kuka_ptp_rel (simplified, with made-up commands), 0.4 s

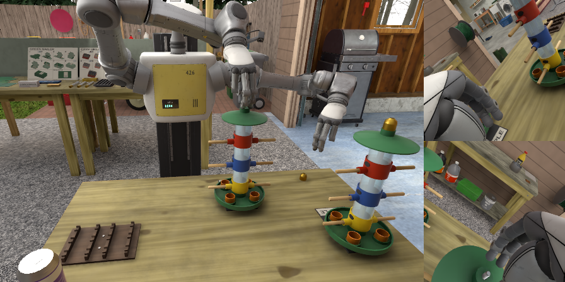R joints 123 30 -82 111 84 -87 113, 534 141 330, 3 2 -100, 100 -7 3, 37, tips 14 25 134, 26 78 135, 7 78 135, -11 45 64. L joints -9 80 20 126 100 -57 -13, 498 427 157, 14 -16 -98, -73 65 -21, 36, tips 14 -25 134, 25 -77 135, 7 -77 135, -11 -43 71. Torso joints 572. Base. Camera 1180 -81 513, -89 18 -41, 20 98 1

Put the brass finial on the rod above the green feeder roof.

R: PTP_REL {A1 0.84, A2 10.06, A3 2.56, A4 5.95, A5 2.16, A6 0.26, A7 -6.06}
R: GRIP(38.0)
R: SET_index({index_x -0.8, index_y -2.6, index_z 0.2})
R: SET_middle({middle_x 0.0, middle_y -1.7, middle_z 1.1})
R: SET_ring({ring_x 1.1, ring_y -1.5, ring_z 4.9})
L: PTP_REL {A1 -3.60, A2 0.25, A3 -10.94, A4 5.77, A5 -18.05, A6 2.58, A7 12.73}
L: GRIP(36.8)
L: SET_thumb({thumb_x 0.0, thumb_y 6.9, thumb_z 1.0})
L: SET_index({index_x 0.0, index_y -1.6, index_z 0.4})
L: SET_middle({middle_x 0.4, middle_y -1.1, middle_z 0.4})
L: SET_ring({ring_x 0.0, ring_y -0.7, ring_z 1.8})
